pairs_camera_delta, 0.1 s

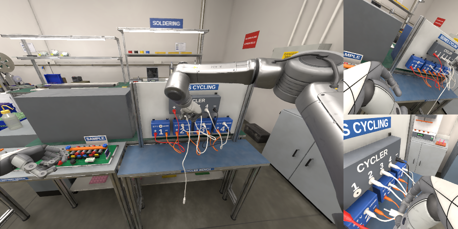R 74 24 586, -22 63 75, 96 1 28, 0, tips 18 41 121, 19 61 123, 7 48 68, -11 47 60. L -368 168 379, 88 44 17, 0 36 -93, 11, tips 17 -31 122, 18 -70 123, 7 -47 80, -11 -43 71. Base. Camera 1340, 0 -90 -44

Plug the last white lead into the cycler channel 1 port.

R: position x=-4 y=-15 z=+44 rotation rx=-0.6 ry=+5.4 rz=+3.7 grip=+1 thumb thumb_x=+3 thumb_y=+28 thumb_z=-15 index index_x=+6 index_y=-27 index_z=-19 middle middle_x=+0 middle_y=+0 middle_z=+1 ring ring_x=+0 ring_y=+0 ring_z=+0 | L: position x=+0 y=+0 z=+0 rotation rx=+0.0 ry=+0.1 rz=+0.0 grip=-1 thumb thumb_x=+0 thumb_y=+0 thumb_z=+0 index index_x=+0 index_y=+0 index_z=+0 middle middle_x=+0 middle_y=+0 middle_z=+0 ring ring_x=+0 ring_y=+0 ring_z=+0 | base forward=+0 left=+0 turn_left=+0.0
